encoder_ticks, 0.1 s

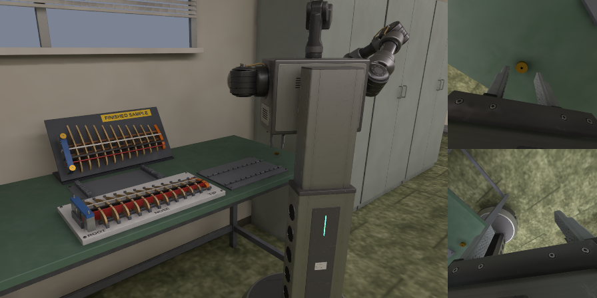R joints -49 140 30 110 -52 19 142, 492 -386 1029, 0 0 -100, 13 -99 0, 110. L joints 87 -5 -108 81 -73 0 148, 489 -17 873, 0 1 -100, 47 88 0, 46. Torso joints 773. Base. Camera -1174 512 1383, 95 -14 -29, -14 -99 0
1494,3639,2391,3298,1454,2264,3666,110,3038,1995,823,2968,1221,2048,3729,46,773,0,0,2048

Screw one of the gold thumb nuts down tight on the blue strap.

1494,3639,2391,3298,1454,2264,3666,110,3034,1994,821,2964,1224,2045,3726,46,773,0,0,2048
